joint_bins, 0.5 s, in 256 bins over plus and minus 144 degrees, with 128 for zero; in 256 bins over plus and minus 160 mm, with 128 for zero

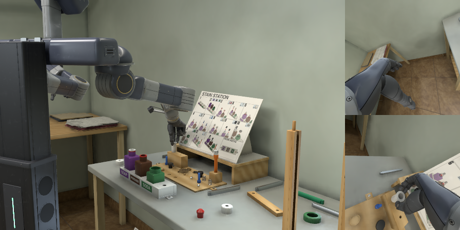R joints 20 75 -92 52 58 -47 36, 696 -117 120, 0 0 -100, 99 14 0, 29, tips 15 25 125, 23 69 125, 6 70 125, -10 41 66, -21 39 60. L joints 3 81 61 78 -37 -102 -63, 543 458 329, 0 0 -100, -100 0 0, 96, tips 15 12 123, 21 -106 124, 4 -106 125, -13 -107 122, -28 -104 102. Torso joints 641. Base. Camera -936 -930 564, 88 44 -17, 45 -89 0

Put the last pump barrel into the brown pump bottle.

128 128 128 128 128 128 128 28 129 135 126 128 126 128 128 126 127 128 128 125 128 128 126 128 128 128 128 128 128 128 255 128 128 128 128 128 128 128 128 128 128 128 128 128 128 128 128 128 128 128
